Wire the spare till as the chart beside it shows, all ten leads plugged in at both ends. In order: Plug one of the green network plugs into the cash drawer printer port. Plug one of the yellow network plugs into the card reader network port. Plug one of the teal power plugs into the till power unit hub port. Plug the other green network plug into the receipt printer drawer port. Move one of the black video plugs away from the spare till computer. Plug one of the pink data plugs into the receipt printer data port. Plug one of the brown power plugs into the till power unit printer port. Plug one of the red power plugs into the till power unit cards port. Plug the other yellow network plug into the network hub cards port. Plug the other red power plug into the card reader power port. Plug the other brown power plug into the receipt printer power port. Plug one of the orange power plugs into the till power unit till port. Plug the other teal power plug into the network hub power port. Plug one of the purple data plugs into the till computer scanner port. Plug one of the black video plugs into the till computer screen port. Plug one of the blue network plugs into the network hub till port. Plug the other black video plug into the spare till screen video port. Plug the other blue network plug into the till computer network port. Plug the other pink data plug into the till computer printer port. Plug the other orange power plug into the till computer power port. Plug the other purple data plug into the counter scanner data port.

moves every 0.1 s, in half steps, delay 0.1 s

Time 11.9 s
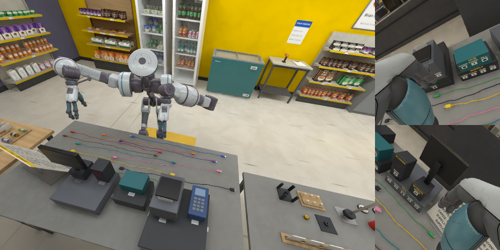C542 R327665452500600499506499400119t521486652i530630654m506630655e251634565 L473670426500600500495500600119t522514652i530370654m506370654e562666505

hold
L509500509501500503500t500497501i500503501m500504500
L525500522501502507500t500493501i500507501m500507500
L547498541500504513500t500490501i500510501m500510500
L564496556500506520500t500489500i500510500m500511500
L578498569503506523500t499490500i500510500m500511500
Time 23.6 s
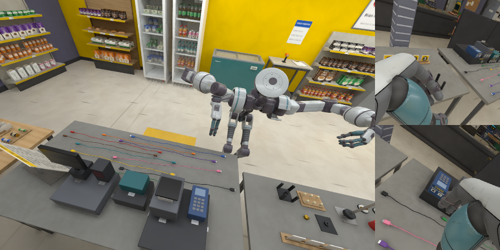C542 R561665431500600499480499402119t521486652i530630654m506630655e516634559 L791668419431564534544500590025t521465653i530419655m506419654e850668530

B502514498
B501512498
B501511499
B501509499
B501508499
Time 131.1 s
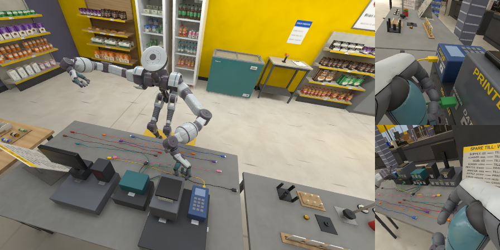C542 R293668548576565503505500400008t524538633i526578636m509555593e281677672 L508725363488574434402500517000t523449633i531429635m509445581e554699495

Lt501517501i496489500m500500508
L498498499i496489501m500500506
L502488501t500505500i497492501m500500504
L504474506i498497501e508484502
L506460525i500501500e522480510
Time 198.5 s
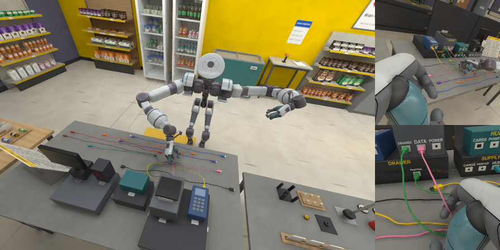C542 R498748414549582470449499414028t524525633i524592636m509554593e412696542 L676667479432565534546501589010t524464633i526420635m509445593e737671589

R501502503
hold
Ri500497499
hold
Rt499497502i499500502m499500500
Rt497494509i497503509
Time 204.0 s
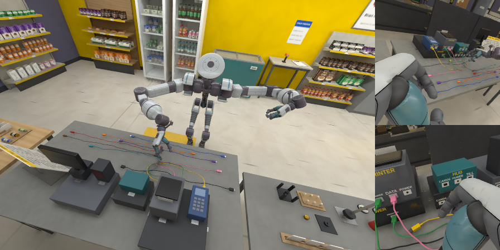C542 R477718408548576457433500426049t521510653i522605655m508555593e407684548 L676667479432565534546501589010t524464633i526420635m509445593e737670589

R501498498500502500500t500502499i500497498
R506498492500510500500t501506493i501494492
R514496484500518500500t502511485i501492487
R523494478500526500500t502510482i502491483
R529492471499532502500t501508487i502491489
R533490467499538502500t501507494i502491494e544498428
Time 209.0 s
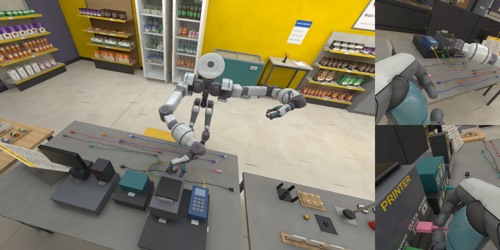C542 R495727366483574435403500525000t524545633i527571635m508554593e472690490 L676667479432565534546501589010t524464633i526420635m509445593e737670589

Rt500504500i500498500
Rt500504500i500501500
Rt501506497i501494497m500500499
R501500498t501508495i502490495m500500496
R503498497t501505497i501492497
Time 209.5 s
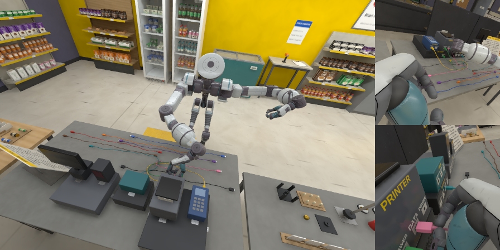C542 R495727366483574435403500525000t524549634i527569636m508554593e472690490 L676667479432565534546501589010t524464633i526420635m509445593e737670589

R506496496t501503498i501495498m500500496
R506494496i501495498
R503496493i501496498
R500498491e506490496
R499500488i501495498
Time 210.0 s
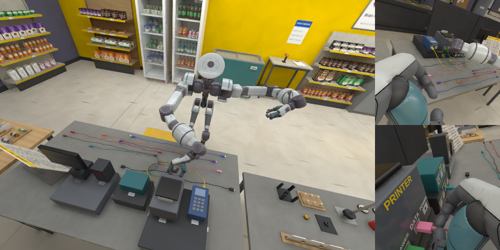C542 R496726366483574435403500525000t524548633i528568635m509554588e473690490 L676667479432565534546501589010t524464633i526420635m509445593e737670589

R498500486t501505498
R498502486i501494498
R498502486t502506497i501493497
R499502484
hold
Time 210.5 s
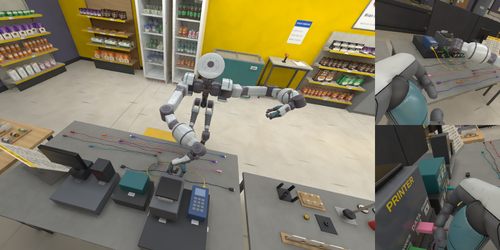C542 R496726365483574435403500525000t523548633i528568635m509554588e474689489 L676667480432565534546501589010t524464633i526420635m509445593e737671589

Rt502507497i501492496m500500499
R501502489
R502502492t503508497i502491496m500500499
R502502496
R503502497t503509496i502489495m500500499
hold
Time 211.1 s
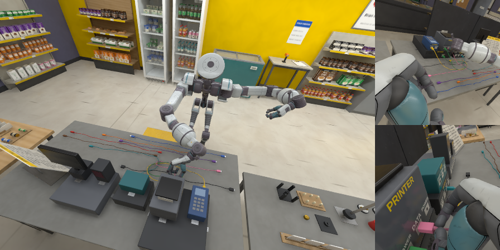C542 R496726365483574435403500525000t523549633i528568635m509554587e474689489 L676667479432565534546501589010t524464633i526420635m509445593e737671589

hold
Rt503509495m500500499
R506502496t502503498i501496497m500500502
Rt502493500i500506499m500500503
Rt502488502i499511500m500502505
Rt501487501i498511500m500500503
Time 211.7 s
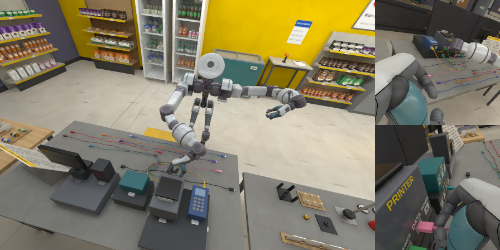C542 R496726365483574435403500525000t523548632i527570635m509554588e474689489 L676667479432565534546501589010t524464633i526420635m509445593e737671589

R503498497t501489502m500500504
R504488500t501490501i499502500
R507474503t502491502
R511458520
R514452542e472476509
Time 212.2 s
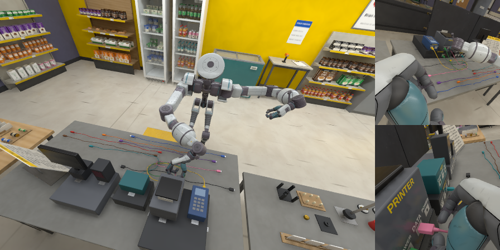C542 R496724365484574435403500525012t524535633i526580635m509555593e473689489 L676667479432565534546500589010t524464633i526420635m509445593e737671589

R514454570t500503499e452480518
R511460591500498500500t499505499e437490526
R495468601501488498500e407496545
R473476598501476498500e383496563
R448486580501466498500e372496578
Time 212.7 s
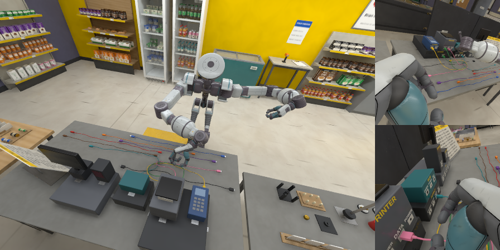C542 R500714383486573434402500521011t524536633i526580635m509555593e459685495 L676667479432565534545501589010t524464633i526420635m509445593e737670589

R437494561501462498500e377500586
R432500548501460498500e381502595
R433502544501458498500e390500599
R433502544501458498500e396500606
R433502544499458497500e402500613
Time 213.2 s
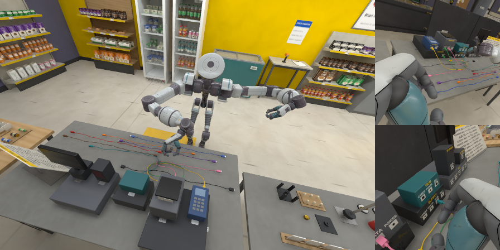C542 R485712400510573433401500486010t524536633i526580635m509555593e425685522 L676667479432565534545501589010t524464633i526420635m509445593e737670589

R431502545499458497500e407496620
R432502543499458497500
R432500543497458497500
R434502542497458497500
R432502543497458497500e447492616
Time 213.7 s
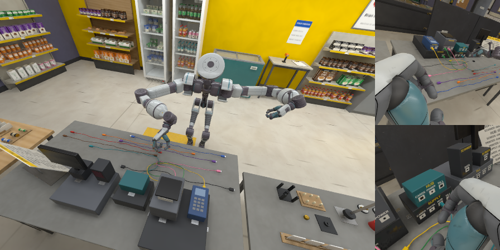C542 R469712411533572439412501453010t524536633i526580635m509555593e406685551 L676667479432565534545501589010t524464633i526420635m509445593e737670589

R432502542499458497500e453482613
R432500542499458497500
R432500542497458497500
R432500542497458497500
R432502542497458497500
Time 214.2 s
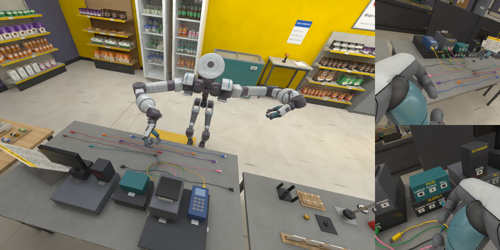C542 R454712422553571454434501425010t524536633i526580635m509555593e397681575 L676667479432565534545501589010t524464633i526420635m509445593e737671589

R434504538497458497500
R438512535497460497500
R449536529497466497500
R461560524499470497500
R481578513499480497500e501518503
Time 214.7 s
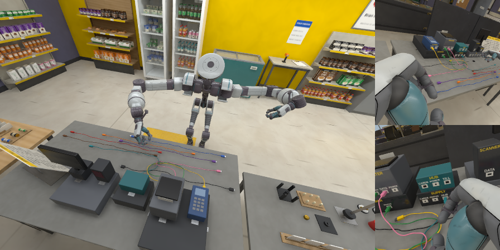C542 R441715431565570471459500409010t524536633i526580635m509555593e396682584 L676667479432565534545501589010t524464633i526420635m509445593e737671589

R498582504
R512582499
R514582498
R511568496
R508552497
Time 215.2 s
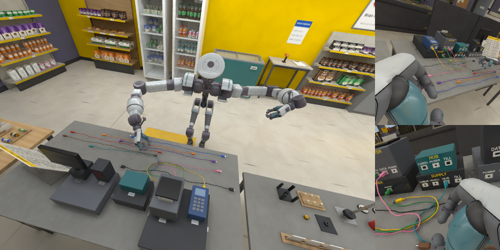C542 R441735433568569477468500405010t524536633i526580635m509555593e396687583 L676667479432565534546501589010t524464633i526420635m509445593e737671589

R505528498
hold
R500500500
hold
hold
Rt500495500i499505500
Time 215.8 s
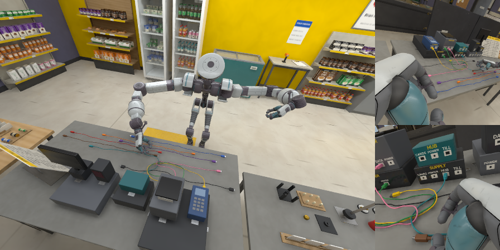C542 R442743432568569476467500405010t524536633i526580635m509555593e397690582 L676667479432565534546501589010t524464633i526420635m509445593e737671589

Rt500492500i499508500
Rt500489502i499510500
Rt499489504i498510504
Rt498489509i498508508
Rt496490513i497511514
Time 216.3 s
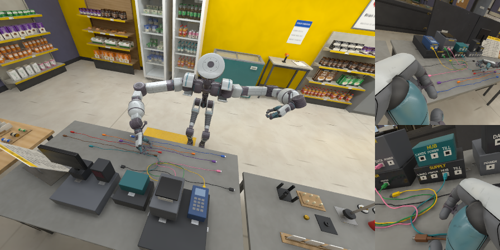C542 R442743432568569476467500405029t524524636i524593638m509555593e397690582 L676667479432565534546501589010t524464633i526420635m509445593e737671589

Rt498491514i498506514
Rt501494510i499508510
Rt502497505
hold
Rt500498501
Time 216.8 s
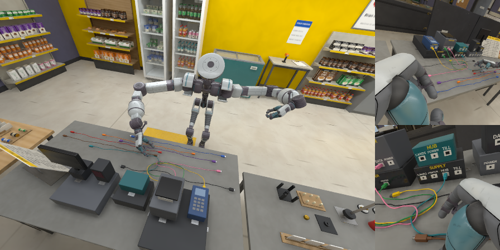C542 R442743432568569476467500405047t523512653i521605654m509555593e397690582 L676667479432565534546501589010t524464633i526420635m509445593e737671589

hold
R506498501503498503500t499498500
R518496499507496508500
R535492501514494513500
R550490501519492515500e505478465
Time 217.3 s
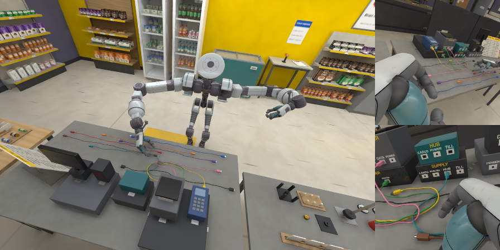C542 R444742432566572480469502405049t522510653i522606655m509555593e397689580 L676667479432565534546501589010t524464633i526420635m509445593e737671589

R561484502524490520500e508474453
R570484501527488523500e513474438
R568486500528488526500e517474431
R564488501527488523500
R550496501522490519500
